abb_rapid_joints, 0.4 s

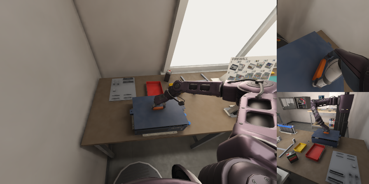R joints 87 62 -118 96 127 -41 -75, 437 -217 121, 0 0 -100, 11 99 0, 44, tips 12 0 105, 12 77 106, 5 37 53, -9 36 47, -18 35 43. Torso joints 761. Base. Head -12 48. Camera 129 -20 661, 65 -14 -74, -21 -98 0
MoveAbsJ [87.3,61.8,-117.5,96.2,126.7,-41.5,-74.8], vmax, fine, tool0;
g_MoveTo 44.3;
Set_thumb [12.2,0.4,104.9];
Set_index [12.5,77.2,105.8];
Set_middle [5.2,37.4,52.9];
Set_ring [-8.9,36.3,46.9];
Set_little [-18.4,35.5,42.9];
Set_torso [761.3];
Set_base [0.0,0.0,0.0];
Set_head [-12.1,47.9];

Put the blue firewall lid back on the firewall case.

MoveAbsJ [86.3,61.5,-117.3,95.7,126.7,-40.7,-75.0], vmax, fine, tool0;
g_MoveTo 28.8;
Set_thumb [14.2,22.4,105.0];
Set_index [13.5,56.2,105.8];
Set_middle [5.2,37.4,52.8];
Set_ring [-9.1,36.5,46.5];
Set_little [-18.1,35.5,43.0];
